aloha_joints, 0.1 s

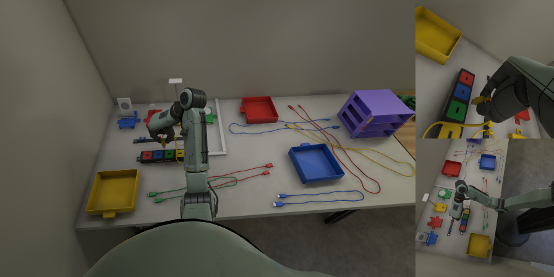R joints 13 29 99 42 -111 -57, 633 7 82, 5 4 -100, 42 91 6, 2, tips 18 42 148, 22 72 150, 8 54 76, -13 52 67. Torso joints 546. Base. Head -17 51. Camera 102 -22 720, 60 -18 -78, -29 -96 0
[0.235, 0.504, 1.733, 0.740, -1.932, -1.002, 0.02, 0.018, 0.042, 0.148, 0.022, 0.072, 0.150, 0.008, 0.054, 0.076, -0.013, 0.052, 0.067, 0.546, 0.000, 0.000, 0.000, -0.298, 0.899]

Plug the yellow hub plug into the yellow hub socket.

[0.315, 0.451, 1.818, 0.772, -1.940, -1.168, 0.00, 0.020, 0.057, 0.143, 0.024, 0.058, 0.145, 0.008, 0.054, 0.076, -0.013, 0.052, 0.067, 0.547, 0.000, 0.000, 0.000, -0.295, 0.898]
